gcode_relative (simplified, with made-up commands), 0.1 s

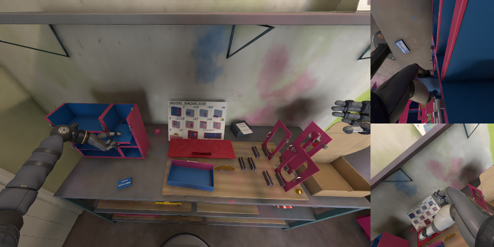R 366 -367 1386, 53 78 -33, 82 -57 -4, 96, tips 15 -12 123, 21 106 124, 4 106 125, -13 107 122, -28 104 102. L 566 366 1065, 57 -81 -10, 23 4 97, 13, tips 13 -33 124, 23 -60 125, 6 -62 125, -10 -41 61, -22 -39 55. Base. Camera 133 2 1569, 73 2 -68, 3 -100 0

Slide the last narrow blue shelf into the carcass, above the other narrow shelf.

T2 G91 G1 X-1.7 Y-0.3 Z-0.2 A0.5 B-1.1 C1.4 S13.4
